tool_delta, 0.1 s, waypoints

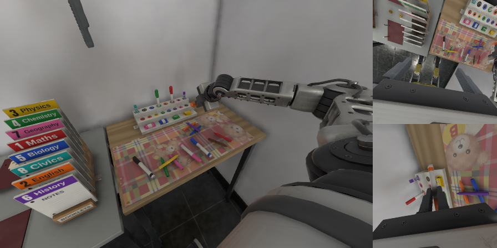R 57 349 568, -33 71 62, 33 70 -63, 13. L -220 40 241, 0 100 0, 81 0 58, 110. Base. Head -36 40. Camera 459, 0 64 77, 100 0 0

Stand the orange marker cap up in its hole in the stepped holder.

R487485506503499520498 L500500500 B499500500 E500499
